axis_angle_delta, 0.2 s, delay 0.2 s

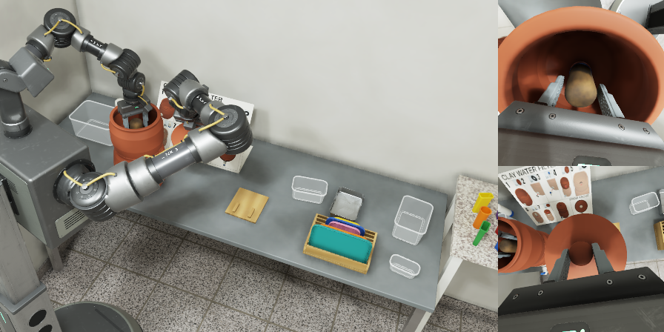R 569 -160 433, 49 19 -85, 36 -93 0, 41. L 547 132 288, -1 0 -100, -94 35 1, 63. Base. Camera -433 -1054 1523, 60 41 -68, 61 -79 6

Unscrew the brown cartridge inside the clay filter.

right position: -0.1 0.0 0.2; rotation: 0.25 -0.97 0.02 0.1; gripper: 3.2
left position: 0.0 0.0 0.0; rotation: 0.00 0.00 -1.00 48.5
base: 0.0 0.0 0.0
